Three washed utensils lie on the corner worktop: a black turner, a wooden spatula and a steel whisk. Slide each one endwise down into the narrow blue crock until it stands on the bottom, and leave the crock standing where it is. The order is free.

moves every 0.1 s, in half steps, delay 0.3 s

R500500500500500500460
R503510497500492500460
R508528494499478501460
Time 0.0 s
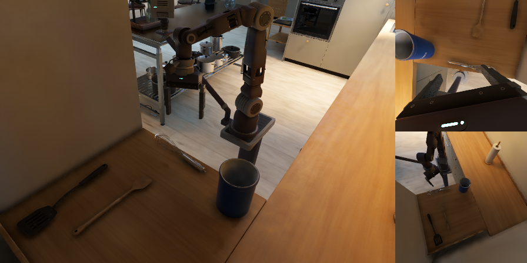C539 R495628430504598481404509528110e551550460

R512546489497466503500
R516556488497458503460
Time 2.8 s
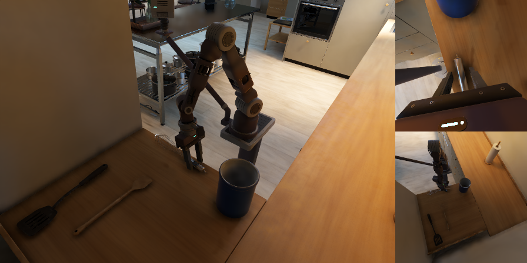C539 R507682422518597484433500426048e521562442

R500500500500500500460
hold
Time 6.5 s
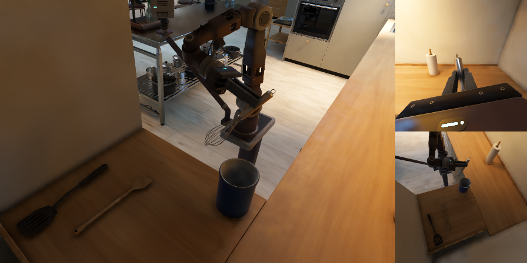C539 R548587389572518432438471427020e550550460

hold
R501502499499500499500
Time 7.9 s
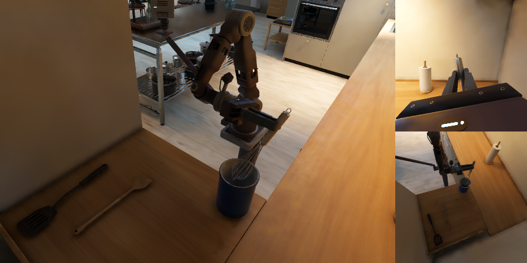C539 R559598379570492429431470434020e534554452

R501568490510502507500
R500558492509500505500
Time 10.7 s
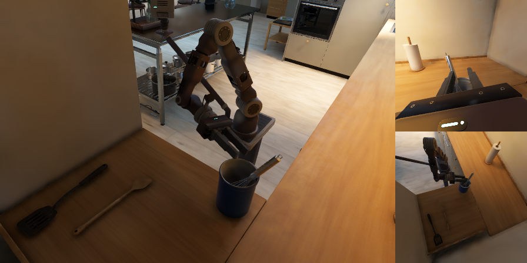C539 R537628382556518419423477441037e520560450

R382542499523548499500
R385550502524550497500
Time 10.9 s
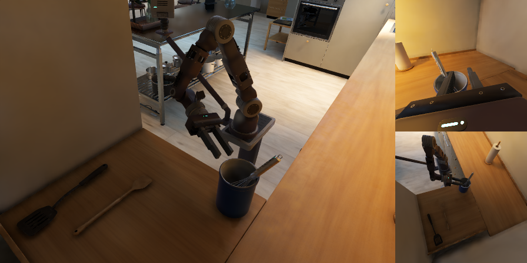C539 R524630383544525414415480451037e521559452

R388556505522550496500
R388560505521550495500
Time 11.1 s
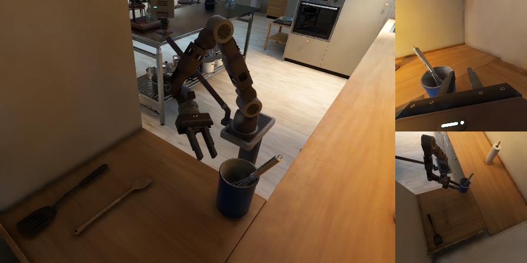C539 R512634383530532410409484463037e520560453

R391562505521550495500
R393564506522552493500
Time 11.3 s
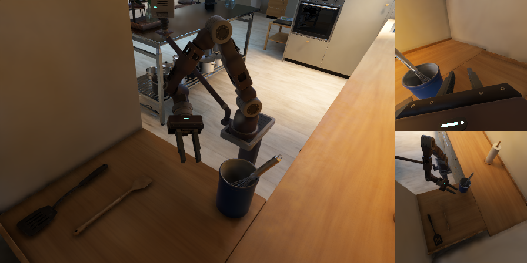C539 R499639383515539409403487478037e519560453

R394564507522554490500
R398562508519554488500
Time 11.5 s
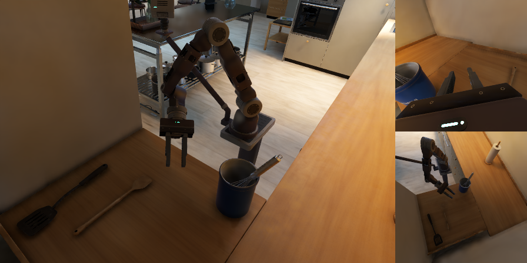C539 R490643383504544410401490491037e517562452

R403562510518554486500
R413560510518552486500
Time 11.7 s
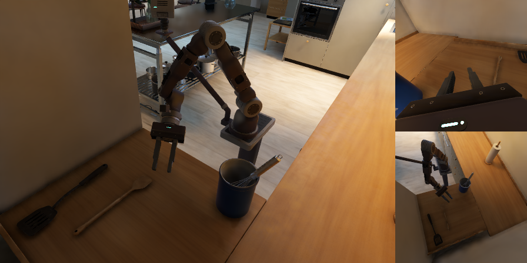C539 R476652384486553416401493513037e514564449

R431550511515546489500
R455534508511536491500
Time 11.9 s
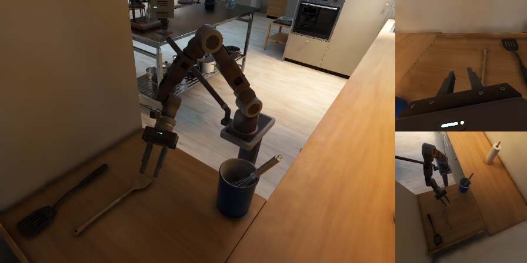C539 R465659385473559424405497531037e512566446

R476518506505524494500
R490508502
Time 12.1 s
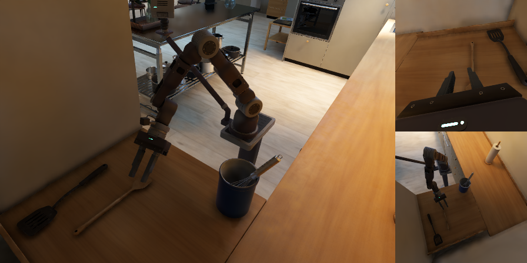C539 R456665386463566434412499548037e509569443

R497502500503504500500
hold
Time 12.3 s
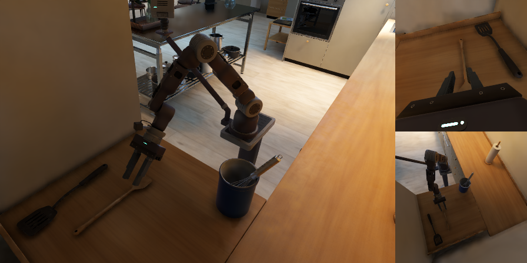C539 R450669387457569442419500559037e508571440

R500500500500500500500
hold
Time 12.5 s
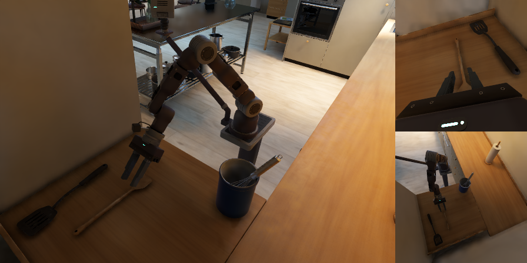C539 R449670387456570444422501563037e508571439

hold
R499508499
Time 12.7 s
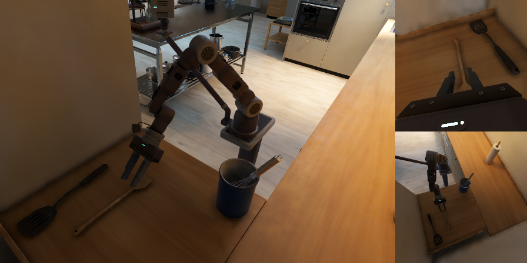C539 R449670387455571445423500563037e508571439

R495520493
R492532491
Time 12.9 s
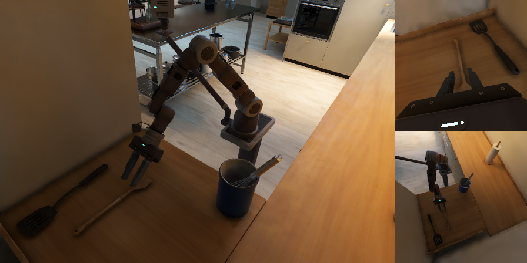C539 R449670387455571445423500563037e508571439

R492542491500498500500
R495542493
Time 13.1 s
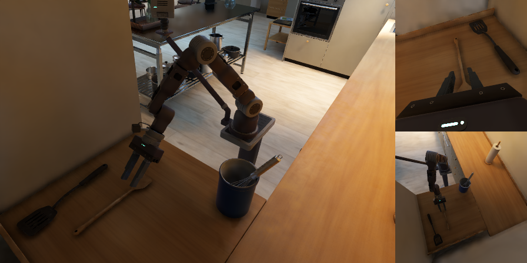C539 R449670387455571445423500563037e508572439

R497532497
R499520499
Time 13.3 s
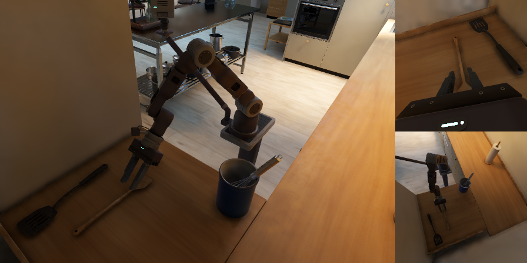C539 R448674386456571445422500563037e506574437

R500508500
hold
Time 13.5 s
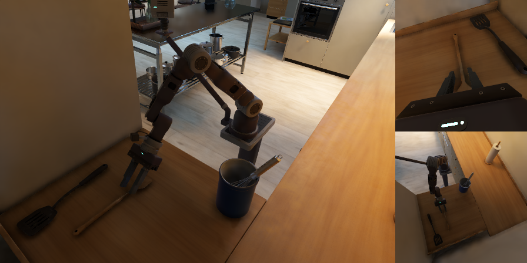C539 R448679385456571445422500562037e503578435

R500498500500500500463
hold
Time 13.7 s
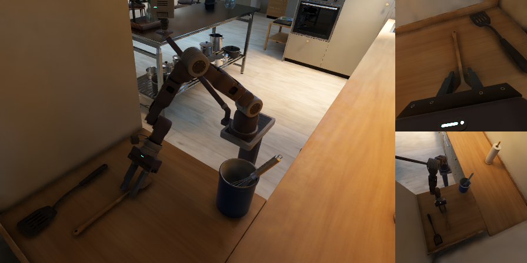C539 R448681385456571445422500562037e502579433

R500500500
hold
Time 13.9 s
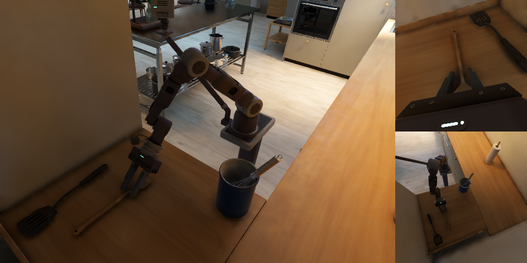C539 R448681385456571445422500562037e502579433

hold
hold
hold
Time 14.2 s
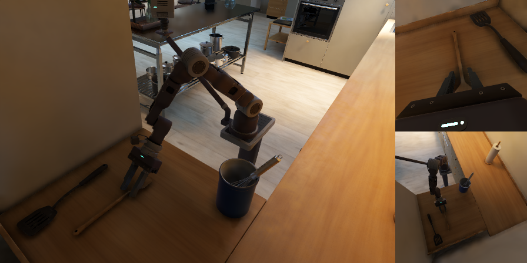C539 R448681385456571445422500562037e502579433

R500488500
R500470500
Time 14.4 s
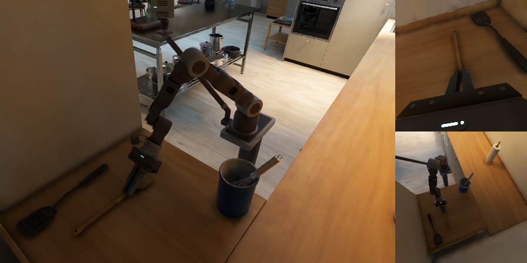C539 R448681385456571445422500562010e502579433

R503464500502496504500
R507470498506490508500
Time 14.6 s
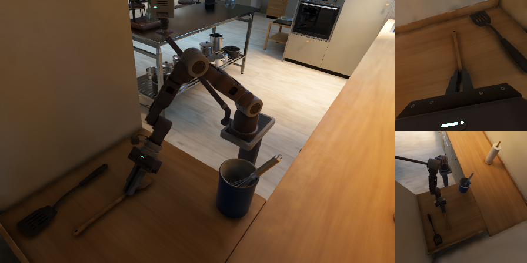C539 R448681385456571445422500562010e502579433

R513472498509482511500
R515468498509478514500
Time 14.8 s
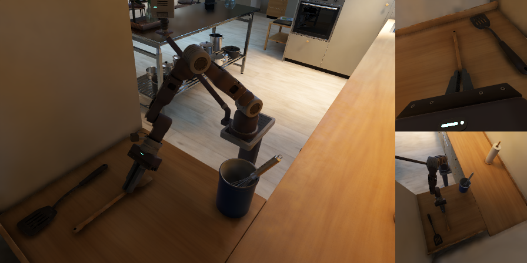C539 R448677385456571445422500562010e503577435

R518468498509476516500
R520466496511474518500
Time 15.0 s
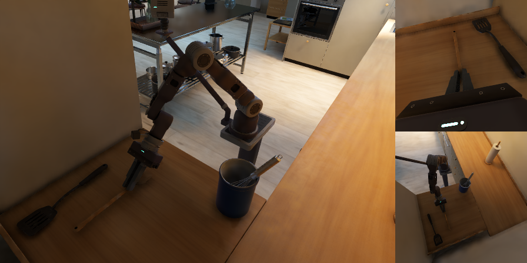C539 R449674385456571445419495558010e505575436

R522464496512474516500
R524464497512476516500
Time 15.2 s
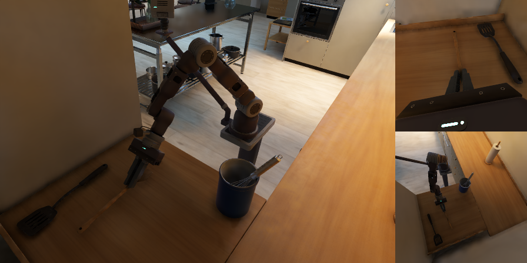C539 R450671385457570443415489551010e508572436

R521470497508480515500
R515476498506484511500
